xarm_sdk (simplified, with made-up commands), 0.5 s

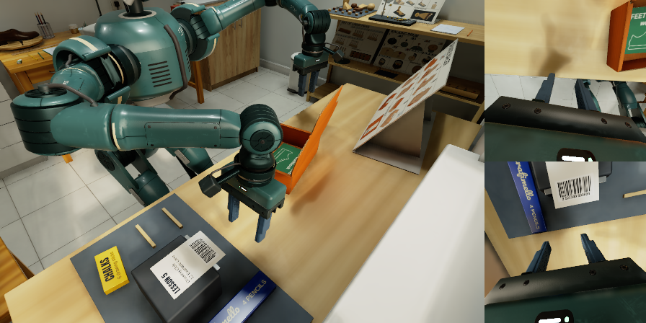R 532 -323 908, -4 -12 -99, -97 26 1, 59. L 472 242 932, 0 -1 -100, -45 -89 1, 40. Base. Camera 678 -609 1339, -36 67 -64, 89 46 -1
right.set_servo_cartesian([531.6, -323.0, 907.9, 179.3, -7.5, -104.9])
right.set_gripper_position(453)
left.set_servo_cartesian([472.0, 242.3, 932.1, 179.6, -0.4, -26.8])
left.set_gripper_position(306)
base.move(0.0, 0.0, 0.0)

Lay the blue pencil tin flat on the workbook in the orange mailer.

right.set_servo_cartesian([579.4, -415.8, 873.8, 180.1, -10.4, -108.7])
left.set_servo_cartesian([472.2, 242.1, 932.1, 179.5, -0.4, -26.8])
base.move(-0.1, -0.1, 0.0)
